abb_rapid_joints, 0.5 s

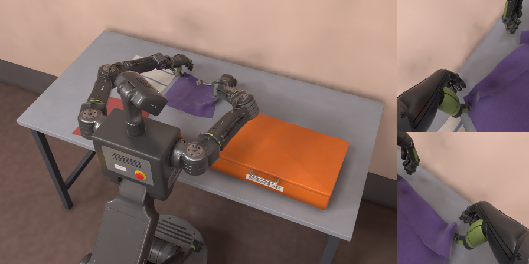R joints 94 18 -120 72 34 -40 95, 699 -78 29, 34 6 -94, 94 4 34, 36, tips 15 21 124, 21 73 125, 4 72 125, -13 73 122, -28 75 109. L joints 85 25 -103 52 82 -20 10, 744 158 28, 32 -5 -95, -85 42 -31, 36, tips 15 -21 124, 21 -72 125, 4 -72 125, -13 -73 121, -28 -75 109. Torso joints 333. Base. Camera -876 -674 1562, 61 29 -74, 41 -91 -2
T_ROB_R: MoveAbsJ [93.9,17.7,-120.1,72.0,34.4,-39.9,95.1], vmax, fine, tool0;
T_ROB_R: g_MoveTo 36.1;
T_ROB_R: Set_thumb [15.2,21.3,124.4];
T_ROB_R: Set_index [21.0,72.7,125.2];
T_ROB_R: Set_middle [4.1,72.1,125.4];
T_ROB_R: Set_ring [-12.6,72.6,121.7];
T_ROB_R: Set_little [-27.8,75.0,109.0];
T_ROB_L: MoveAbsJ [84.7,24.8,-103.1,51.8,81.8,-20.5,9.7], vmax, fine, tool0;
T_ROB_L: g_MoveTo 36.0;
T_ROB_L: Set_thumb [14.9,-21.2,124.3];
T_ROB_L: Set_index [21.1,-72.2,125.0];
T_ROB_L: Set_middle [3.9,-72.4,124.9];
T_ROB_L: Set_ring [-12.5,-73.0,121.4];
T_ROB_L: Set_little [-27.7,-74.9,109.1];
Set_torso [333.1];
Set_base [0.0,0.0,0.0];

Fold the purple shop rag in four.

T_ROB_R: MoveAbsJ [93.4,15.3,-120.8,66.1,37.4,-36.7,92.6], vmax, fine, tool0;
T_ROB_R: g_MoveTo 35.9;
T_ROB_R: Set_thumb [15.1,20.8,124.2];
T_ROB_R: Set_index [20.5,73.2,125.0];
T_ROB_R: Set_middle [4.2,72.9,125.6];
T_ROB_R: Set_ring [-12.8,72.6,121.1];
T_ROB_R: Set_little [-27.7,75.0,109.0];
T_ROB_L: MoveAbsJ [83.1,22.0,-100.2,45.6,88.2,-21.4,0.6], vmax, fine, tool0;
T_ROB_L: g_MoveTo 35.9;
T_ROB_L: Set_thumb [14.7,-21.3,124.0];
T_ROB_L: Set_index [21.1,-72.9,125.0];
T_ROB_L: Set_middle [3.8,-73.1,124.7];
T_ROB_L: Set_ring [-12.1,-73.0,121.4];
T_ROB_L: Set_little [-27.6,-75.0,109.0];
Set_torso [334.3];
Set_base [-0.2,-0.1,0.0];
